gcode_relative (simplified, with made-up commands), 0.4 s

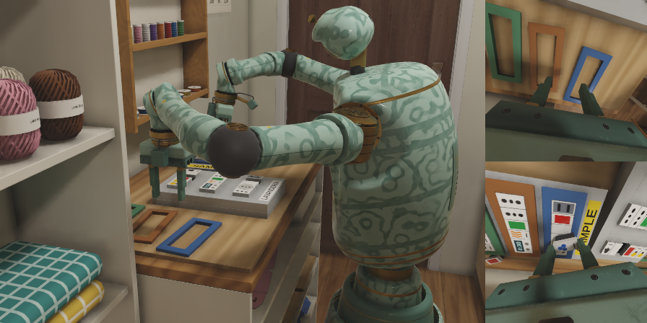R 531 -86 118, 17 8 -98, -41 91 1, 43. L 497 321 107, 0 0 -100, -100 0 0, 53. Base. Camera 4 1291 532, 29 -90 -31, -95 -31 0

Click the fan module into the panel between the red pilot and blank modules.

T1 G91 G1 X14.1 Y81.6 Z-3.3 A0.1 B-0.5 C31.3 S32.7
